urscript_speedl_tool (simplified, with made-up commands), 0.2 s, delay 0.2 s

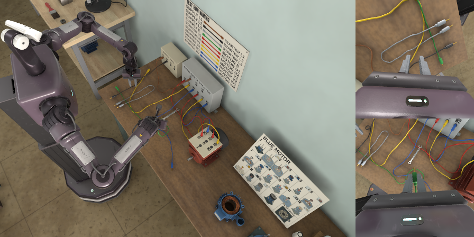R -101 1316 715, 15 83 54, 96 0 -28, 11. L -293 1422 1047, -5 99 -10, -100 -5 -3, 23. Base. Camera 1520, 0 87 49, 100 0 0

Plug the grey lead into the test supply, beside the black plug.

right: speedl(in_tool([0.000, 0.000, 0.000, 0.00, 0.00, 0.00]), a=5)
right: rq_move(254)
left: speedl(in_tool([0.133, 0.063, 0.073, -0.35, 0.36, 1.18]), a=5)
left: rq_move(201)
set_base([0.000, 0.000, 0.00])
